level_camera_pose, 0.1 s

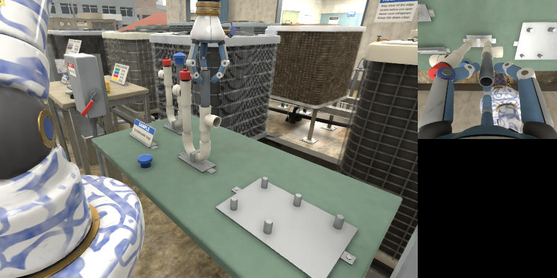R -6 120 653, -3 100 0, 21 1 -98, 31, tips 0 -24 146, 19 12 146, -22 12 146. Base. Camera 413, 0 43 90, 100 -1 0
R498530413497600500521501402031t500500500i500500500m500500500 B500500500

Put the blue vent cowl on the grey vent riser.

R498525413497600500521501402063t500483501i517510501m484510501
